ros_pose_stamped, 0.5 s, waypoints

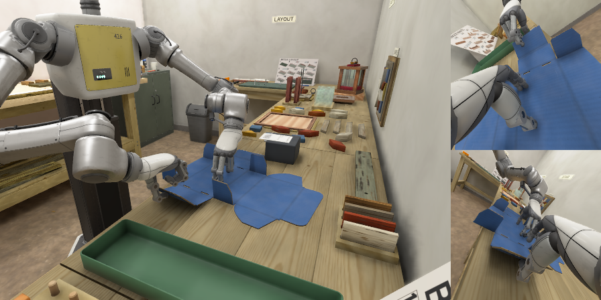R 595 -181 52, 9 40 -91, 18 89 41, 28, tips 15 20 122, 17 81 124, 7 47 80, -11 43 72. L 620 10 18, 1 0 -100, -31 95 -1, 78, tips 11 -4 134, 25 -96 136, 6 -99 135, -11 -43 69. Base. Camera 1046 -610 407, -52 77 -37, 83 56 0
right_pose: {position: {x: 0.5953, y: -0.1810, z: 0.0516}, orientation: {x: 0.098, y: 0.973, z: 0.209, w: 0.023}}
right_gripper: {position: 0.0282}
right_thumb: {thumb_x: 0.0146, thumb_y: 0.0196, thumb_z: 0.1222}
right_index: {index_x: 0.0166, index_y: 0.0813, index_z: 0.1235}
right_middle: {middle_x: 0.0066, middle_y: 0.0468, middle_z: 0.0798}
right_ring: {ring_x: -0.0108, ring_y: 0.0435, ring_z: 0.0719}
left_pose: {position: {x: 0.6196, y: 0.0098, z: 0.0180}, orientation: {x: -0.159, y: 0.987, z: -0.002, w: 0.003}}
left_gripper: {position: 0.0776}
left_thumb: {thumb_x: 0.0109, thumb_y: -0.0040, thumb_z: 0.1343}
left_index: {index_x: 0.0253, index_y: -0.0962, index_z: 0.1356}
left_middle: {middle_x: 0.0064, middle_y: -0.0994, middle_z: 0.1348}
left_ring: {ring_x: -0.0107, ring_y: -0.0434, ring_z: 0.0692}
base: {forward: 0.0000, left: 0.0000, turn_left: 0.000}

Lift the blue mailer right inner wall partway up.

right_pose: {position: {x: 0.5952, y: -0.1274, z: 0.1098}, orientation: {x: 0.097, y: 0.952, z: 0.288, w: 0.029}}
right_gripper: {position: 0.0272}
right_thumb: {thumb_x: 0.0150, thumb_y: 0.0209, thumb_z: 0.1223}
right_index: {index_x: 0.0167, index_y: 0.0817, index_z: 0.1235}
right_middle: {middle_x: 0.0067, middle_y: 0.0476, middle_z: 0.0802}
right_ring: {ring_x: -0.0108, ring_y: 0.0442, ring_z: 0.0714}
left_pose: {position: {x: 0.6185, y: 0.0124, z: 0.0050}, orientation: {x: -0.157, y: 0.988, z: 0.000, w: -0.001}}
left_gripper: {position: 0.0804}
left_thumb: {thumb_x: 0.0110, thumb_y: -0.0040, thumb_z: 0.1346}
left_index: {index_x: 0.0253, index_y: -0.0993, index_z: 0.1355}
left_middle: {middle_x: 0.0065, middle_y: -0.0996, middle_z: 0.1356}
left_ring: {ring_x: -0.0107, ring_y: -0.0434, ring_z: 0.0702}
base: {forward: 0.0000, left: 0.0001, turn_left: 0.001}
